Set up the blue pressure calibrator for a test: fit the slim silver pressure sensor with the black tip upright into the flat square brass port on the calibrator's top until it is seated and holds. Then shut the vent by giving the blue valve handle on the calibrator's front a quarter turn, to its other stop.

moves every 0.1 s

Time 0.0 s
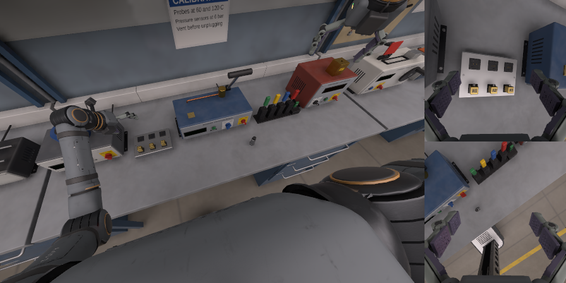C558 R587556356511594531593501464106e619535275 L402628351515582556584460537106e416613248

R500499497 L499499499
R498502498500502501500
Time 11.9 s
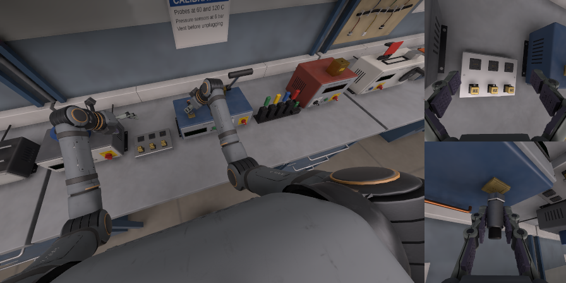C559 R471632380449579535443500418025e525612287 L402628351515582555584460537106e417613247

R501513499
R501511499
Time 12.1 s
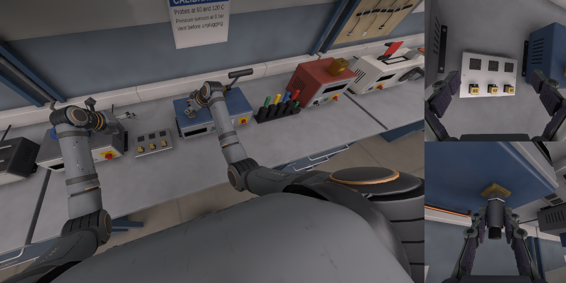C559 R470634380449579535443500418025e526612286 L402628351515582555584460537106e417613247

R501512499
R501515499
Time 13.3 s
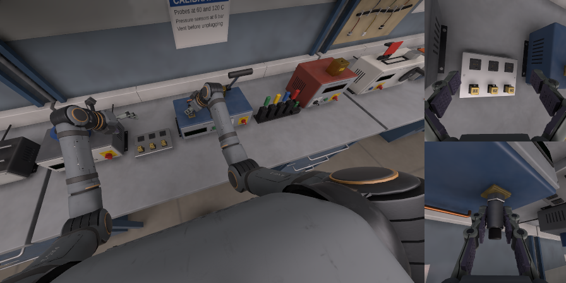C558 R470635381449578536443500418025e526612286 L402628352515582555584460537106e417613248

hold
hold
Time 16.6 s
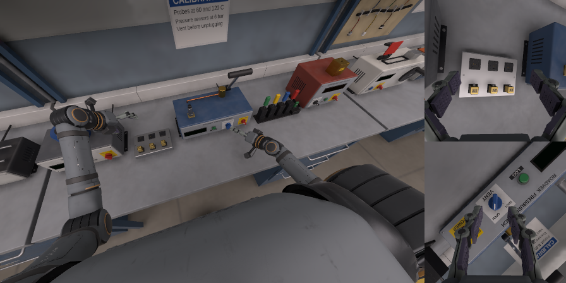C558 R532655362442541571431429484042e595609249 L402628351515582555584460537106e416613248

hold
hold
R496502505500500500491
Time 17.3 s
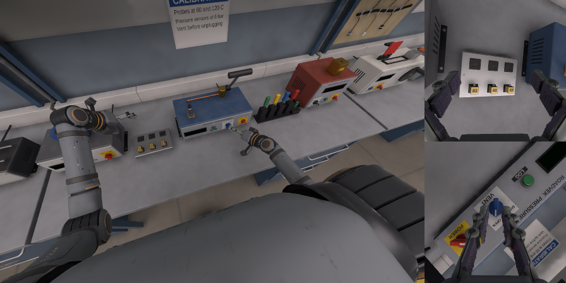C558 R528658367442540571431430483022e587614251 L402628351515582555584460537106e416613248

R487507514
R492504509
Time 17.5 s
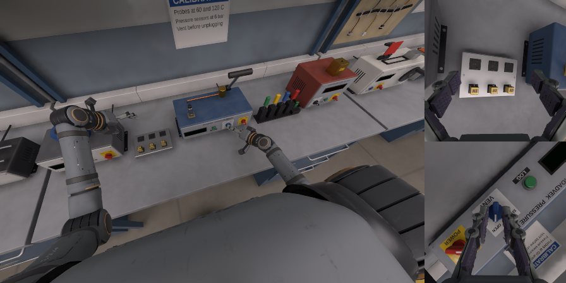C558 R526659369442540571431429483022e583617253 L402628351515582555584460537106e416613248

R496501504
hold
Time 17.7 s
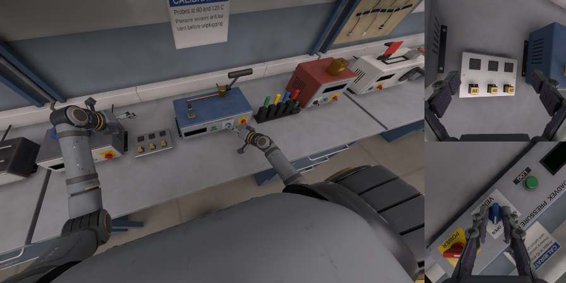C558 R525660370442540571431430483022e582617254 L402628351515582555584460537106e416613248

R500499499500500500486
hold
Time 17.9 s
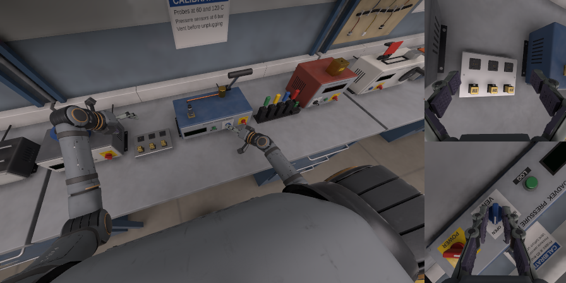C558 R525660370442540571431430483022e581617254 L402628351515582555584460537106e416613248

hold
hold
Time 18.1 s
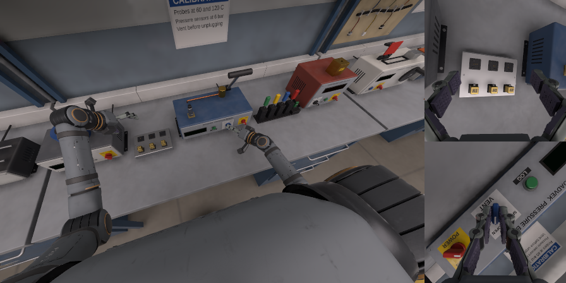C558 R525660370441540571431430483010e581617254 L402628351515582555584460537106e416613248

R500499499
R500499499499500500496
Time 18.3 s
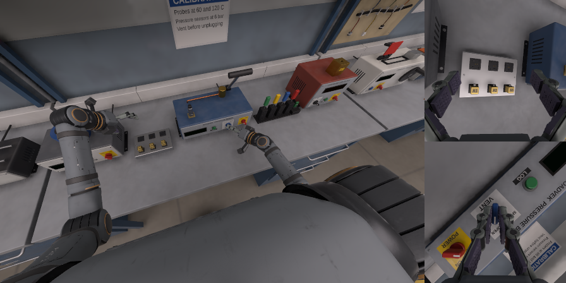C558 R525660370441540571431430482010e582617254 L402628351515582555584460537106e416613248

hold
hold
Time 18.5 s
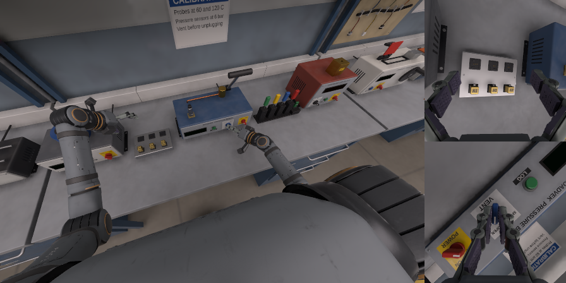C558 R525660370441540571431430482010e581617254 L402628351515582555584460537106e416613248

R500500499500501500500
R500500499502501494500
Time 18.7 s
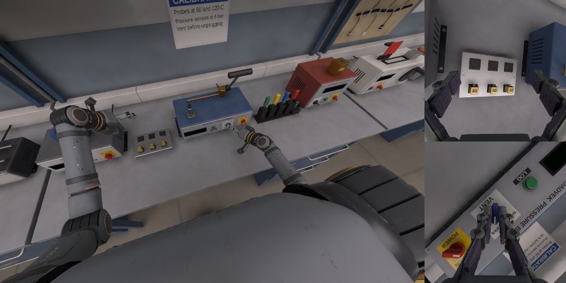C558 R525660370441540571431430482010e581617254 L402628351515582555584460537106e416613248

R500499499505501488500
R500499499508501482500
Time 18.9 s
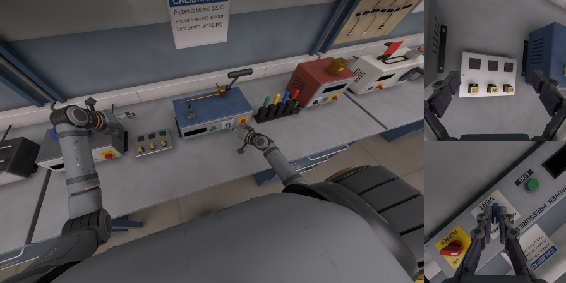C558 R525660370444542572426436480010e581618254 L402628351515582555584460537106e416613248

R499499498510501479500
R499499498510500478500
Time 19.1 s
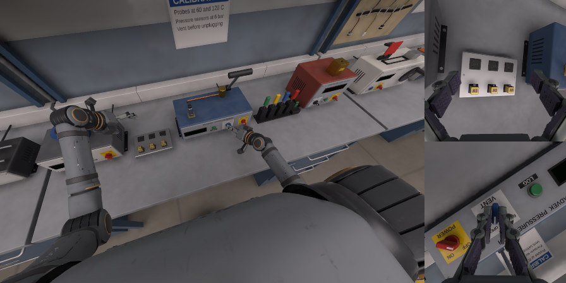C558 R525660370448545573421443478010e580618253 L402628351515582555584460537106e416613248

R499500498511500478500
R499500499510500478500
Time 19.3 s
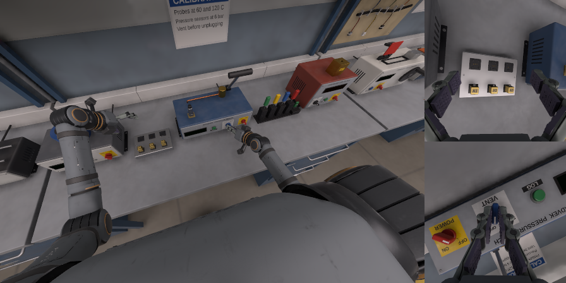C558 R525659370455547576413458475010e577619251 L402628351515582555584460537106e416613248

R499500499510499477500
R499499499510499477500
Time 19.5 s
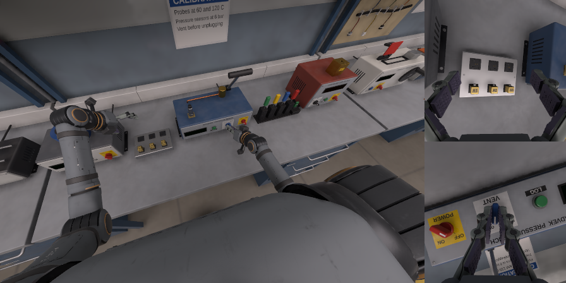C558 R524659370460548578409468473010e574620250 L402628351515582555584460537106e416613248

R499500499510499477500
R500500499510498478500
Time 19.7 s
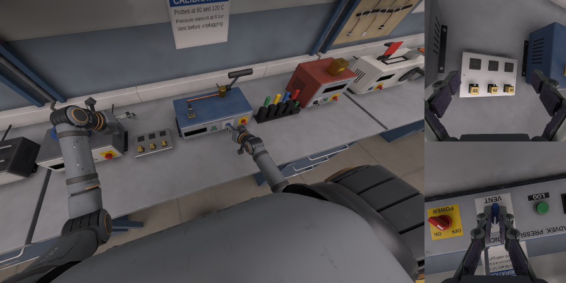C558 R524659370468549581405484472010e571622248 L402628351515582555584460537106e417613248

R500500499510498477500
R500500499509498477500
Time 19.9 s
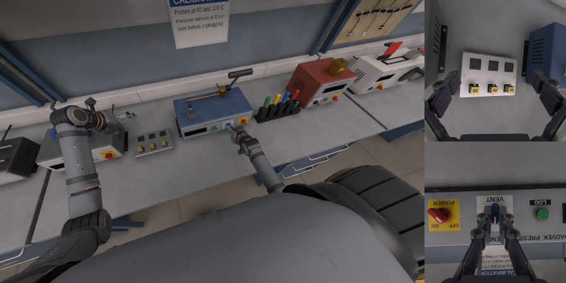C558 R524659370474549583404498471010e567622247 L402628351515582555584460537106e417613248

R499500499509498477500
R499500499508498477500
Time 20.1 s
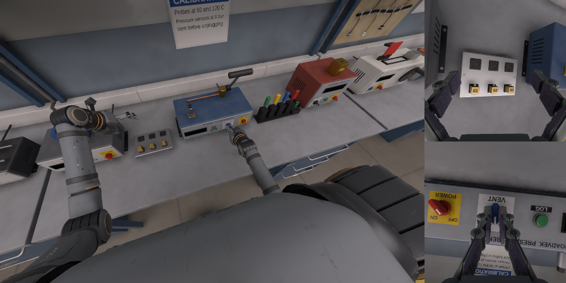C558 R524659370478549585405509471010e563623245 L402628351515582555584460537106e417613248

R499500499508497477500
R499500499507498477500
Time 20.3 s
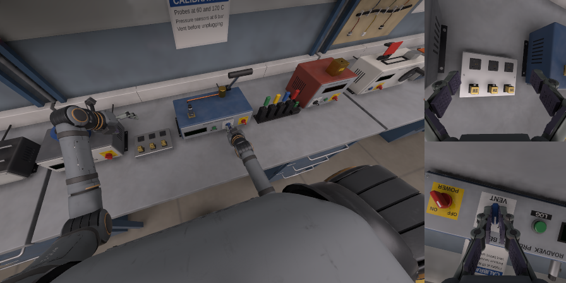C558 R524660370485547587408525471010e558624244 L402628352515582556584460537106e417613248

R500500499507498477500
R500500499506498476500
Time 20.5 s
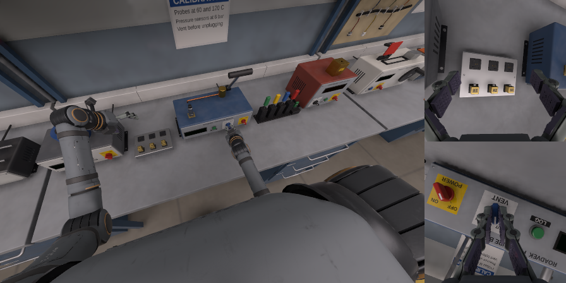C558 R524660370491544589412538472010e554624242 L402628352515582556584460537106e417613248

R500500499506498476500
R500500499506499476500
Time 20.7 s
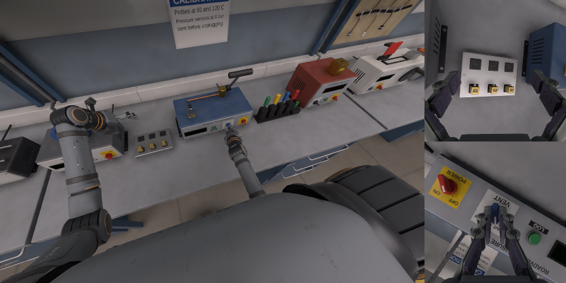C558 R524660370497542591418551474010e551624241 L402628352515582555584460537106e417613248

R500500499505499477500
R500500499505499478500
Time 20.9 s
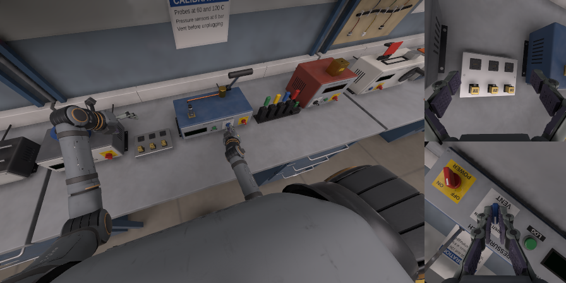C558 R524660370502538592426562476010e547624240 L402628351515582555584460537106e417613248

R500500499504499480500
R500500499503500486500
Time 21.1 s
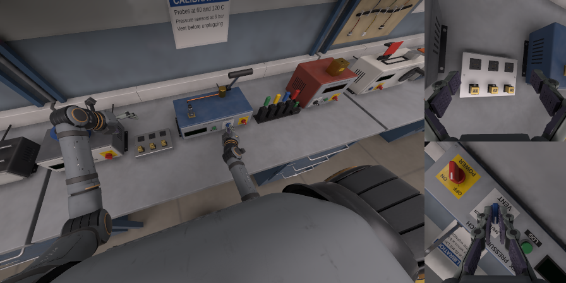C558 R523660370506535593433571478010e544623240 L402628351515582555584460537106e417613248

hold
hold
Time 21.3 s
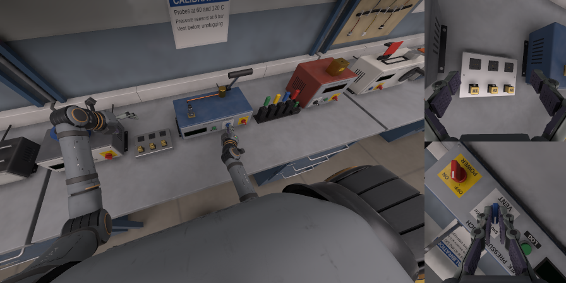C558 R523660370507534594434572479010e543623240 L402628351515582555584460537106e417613248

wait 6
R500500499
hold
hold
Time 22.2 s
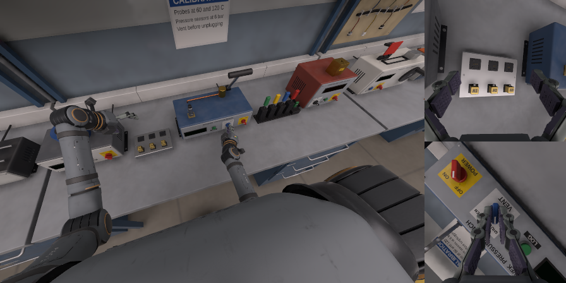C558 R523660370507534594434572479010e542623240 L402628351515582555584460537106e416613248

R500500499499499497513
hold
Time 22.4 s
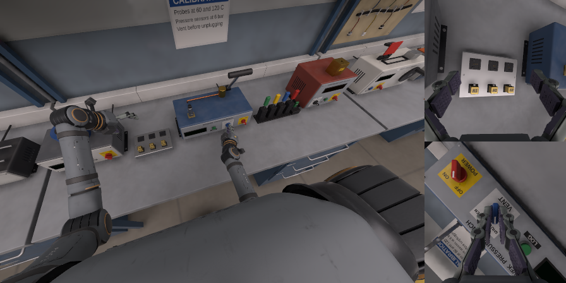C558 R523660370507534594434572479010e542623240 L402628351515582555584460537106e416613248

R500499498
R500499498500499498500
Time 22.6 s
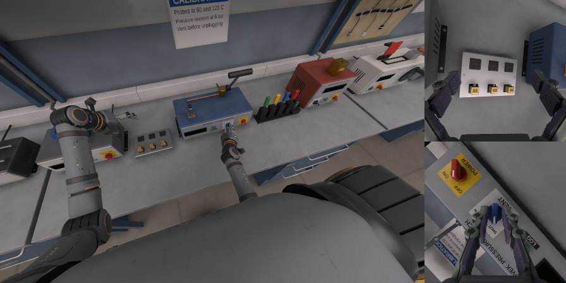C558 R523660369507535593436573478023e542623240 L402628351515582555584460537106e417613248

hold
hold
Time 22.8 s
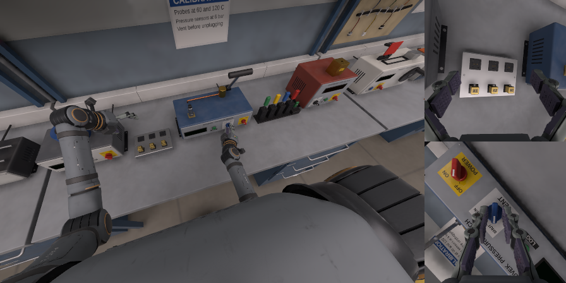C558 R523660369507535594436574478023e542623240 L402628351515582555584460537106e417613248

R501499498500500500505
R502497493
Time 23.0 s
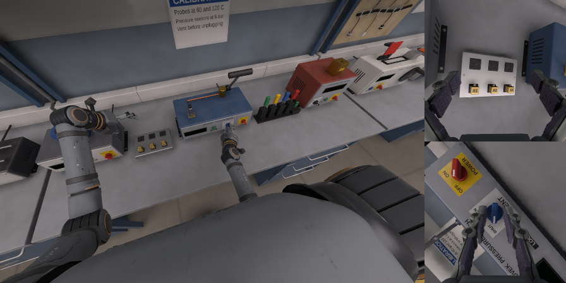C558 R523660369507535594436574478028e542623240 L402628351515582555584460537106e416613248

R503493486500500500518
R507487478
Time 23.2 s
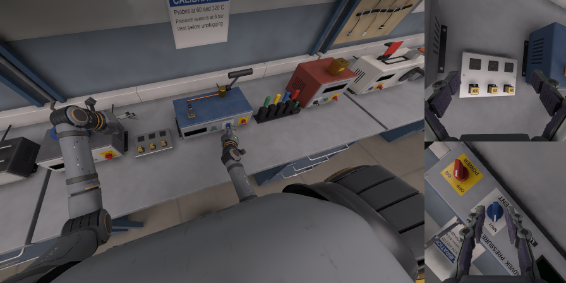C558 R523659367507535593436574477038e542623238 L402628351515582555584460537106e417613248

R508484477
R507488483
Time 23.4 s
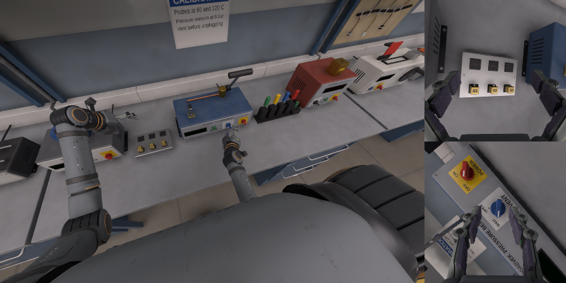C558 R525656363507535593436574477046e543622233 L402628351515582555584460537106e417613248

R504493491
hold
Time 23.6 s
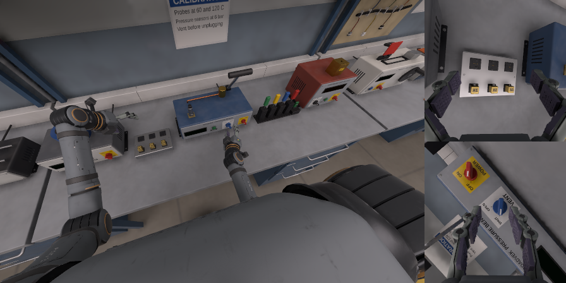C558 R525655362507535594436574478046e543621232 L402628352515582556584460537106e416613248

hold
hold
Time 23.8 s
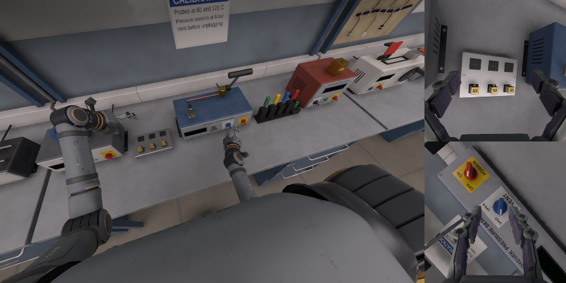C558 R525655362507535594436574478046e543621231 L402628351515582555584460537106e416613248

hold
R506495495500500500535
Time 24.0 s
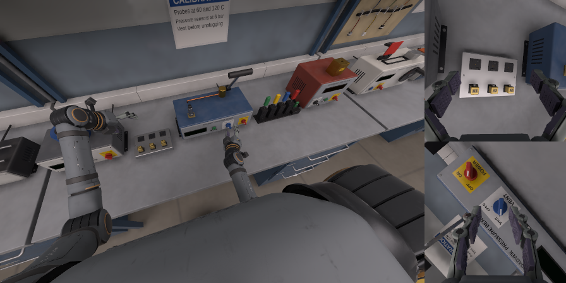C558 R525655362507535594436574478046e543621231 L402628351515582555584460537106e417613248

R511491490500500500537
R518485484
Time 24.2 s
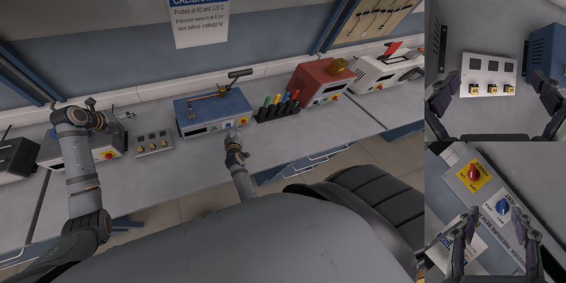C558 R527654360507535594437574477060e544621230 L402628351515582555584460537106e417613248

R524480478500500500530
R527477476
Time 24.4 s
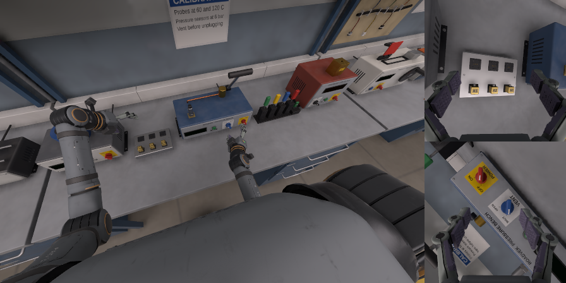C558 R531651357507535593436574477084e547620226 L402628351515582555584460537106e417613248

R527477476500500500506
R522481480
